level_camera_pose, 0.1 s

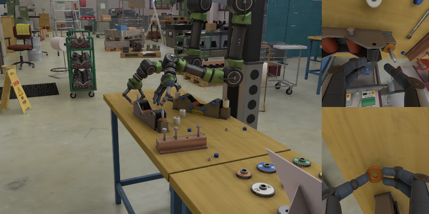R -166 561 1849, -9 100 -2, 98 9 16, 25, tips 0 -22 129, 12 21 131, -12 21 131. L -7 460 1525, -38 84 -37, 47 -17 -87, 38, tips 0 28 145, 12 -27 146, -12 -27 146. Base. Camera 595, 0 30 95, 100 0 0
R459640712491600498598509516025t500500500i500500500m500500500 L498615631462584463547483413038t500500500i500500500m500500500 B500500500

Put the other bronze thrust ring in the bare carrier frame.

R461628705491600497597509523010t500511495i500493497m500493497 L505611625461580454560484422031t500494499i500505499m500504500
